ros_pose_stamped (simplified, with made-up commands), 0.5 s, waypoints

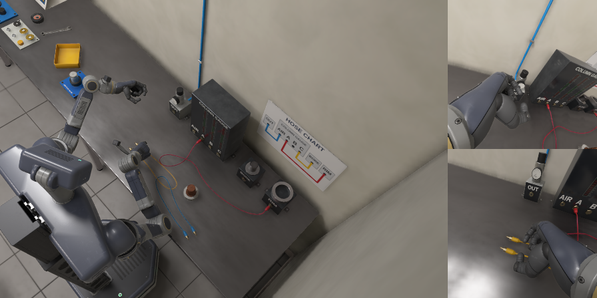R 405 191 47, -5 46 -89, 100 7 -2, 14, tips 17 27 106, 18 68 108, 6 43 74, -10 40 66, -21 39 59. L 556 295 235, 23 -84 -50, -97 -26 0, 10, tips 17 -29 107, 17 -65 108, 7 -43 74, -10 -40 66, -21 -39 59. Base. Camera 45 -571 1607, 39 27 -88, 71 -69 10
right_pose: {position: {x: 0.4053, y: 0.1906, z: 0.0470}, orientation: {x: -0.665, y: -0.708, z: -0.156, w: 0.180}}
right_gripper: {position: 0.0139}
right_thumb: {thumb_x: 0.0175, thumb_y: 0.0267, thumb_z: 0.1060}
right_index: {index_x: 0.0176, index_y: 0.0679, index_z: 0.1080}
right_middle: {middle_x: 0.0064, middle_y: 0.0434, middle_z: 0.0744}
right_ring: {ring_x: -0.0096, ring_y: 0.0404, ring_z: 0.0663}
right_little: {little_x: -0.0213, little_y: 0.0389, little_z: 0.0594}
left_pose: {position: {x: 0.5565, y: 0.2946, z: 0.2354}, orientation: {x: 0.687, y: -0.526, z: 0.398, w: 0.305}}
left_gripper: {position: 0.0100}
left_thumb: {thumb_x: 0.0169, thumb_y: -0.0290, thumb_z: 0.1066}
left_index: {index_x: 0.0174, index_y: -0.0649, index_z: 0.1081}
left_middle: {middle_x: 0.0066, middle_y: -0.0432, middle_z: 0.0740}
left_ring: {ring_x: -0.0098, ring_y: -0.0404, ring_z: 0.0658}
left_little: {little_x: -0.0215, little_y: -0.0393, little_z: 0.0594}
base: {forward: 0.0000, left: 0.0000, turn_left: 0.000}

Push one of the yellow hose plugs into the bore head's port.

right_pose: {position: {x: 0.4050, y: 0.1960, z: 0.0351}, orientation: {x: -0.662, y: -0.712, z: -0.153, w: 0.174}}
right_gripper: {position: 0.0137}
right_thumb: {thumb_x: 0.0174, thumb_y: 0.0268, thumb_z: 0.1063}
right_index: {index_x: 0.0176, index_y: 0.0680, index_z: 0.1081}
right_middle: {middle_x: 0.0063, middle_y: 0.0434, middle_z: 0.0750}
right_ring: {ring_x: -0.0096, ring_y: 0.0405, ring_z: 0.0667}
right_little: {little_x: -0.0213, little_y: 0.0397, little_z: 0.0593}
left_pose: {position: {x: 0.5564, y: 0.2944, z: 0.2355}, orientation: {x: 0.687, y: -0.526, z: 0.398, w: 0.305}}
left_gripper: {position: 0.0106}
left_thumb: {thumb_x: 0.0170, thumb_y: -0.0289, thumb_z: 0.1066}
left_index: {index_x: 0.0173, index_y: -0.0646, index_z: 0.1081}
left_middle: {middle_x: 0.0066, middle_y: -0.0433, middle_z: 0.0742}
left_ring: {ring_x: -0.0098, ring_y: -0.0404, ring_z: 0.0659}
left_little: {little_x: -0.0208, little_y: -0.0396, little_z: 0.0587}
base: {forward: 0.0001, left: -0.0001, turn_left: 0.000}
